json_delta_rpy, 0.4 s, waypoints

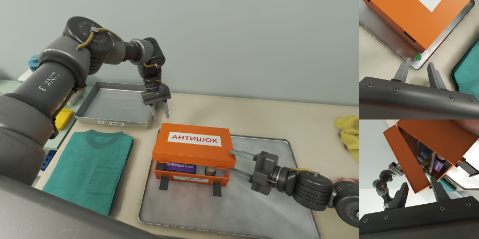R 426 -65 163, 30 89 -35, -60 -11 -80, 52. L 570 246 117, -38 -32 -87, -65 76 0, 41. Base. Camera 124 22 689, 61 19 -77, 30 -95 0

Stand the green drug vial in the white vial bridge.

{"right": {"position": {"x": 0.4, "y": 0.1, "z": 0.4}, "rotation": {"roll": -0.1, "pitch": 0.1, "yaw": 0.1}, "grip": 0.47}, "left": {"position": {"x": 6.1, "y": -6.1, "z": -37.6}, "rotation": {"roll": 0.1, "pitch": -0.3, "yaw": 0.6}}}
